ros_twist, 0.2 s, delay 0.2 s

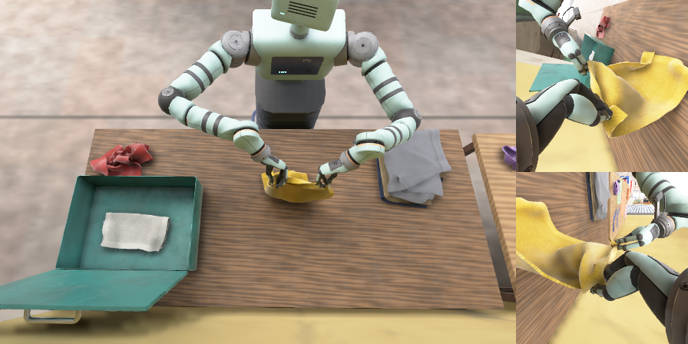R 583 -79 242, 68 0 -74, 0 100 0, 0, tips 13 29 105, 18 41 105, 3 42 105. L 581 83 242, 40 0 -92, -4 100 -1, 0, tips 10 -34 104, 17 -34 102, 4 -43 105. Base. Camera 854 -129 1135, -33 -1 -94, -1 100 -1

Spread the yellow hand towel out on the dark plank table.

right_twist: {linear: {x: -0.091, y: 0.000, z: 0.108}, angular: {x: 0.00, y: -0.32, z: -0.01}}
right_gripper: {position: 0.000}
right_thumb: {thumb_x: 0.000, thumb_y: 0.000, thumb_z: 0.000}
right_index: {index_x: 0.000, index_y: 0.000, index_z: 0.000}
right_middle: {middle_x: 0.000, middle_y: 0.000, middle_z: 0.000}
left_twist: {linear: {x: -0.098, y: -0.001, z: 0.112}, angular: {x: 0.00, y: 0.05, z: 0.00}}
left_gripper: {position: 0.000}
left_thumb: {thumb_x: 0.000, thumb_y: 0.000, thumb_z: 0.000}
left_index: {index_x: 0.000, index_y: 0.000, index_z: 0.000}
left_middle: {middle_x: 0.000, middle_y: 0.000, middle_z: 0.000}
cmd_vel: {linear: {x: 0.000, y: 0.000}, angular: {z: 0.00}}
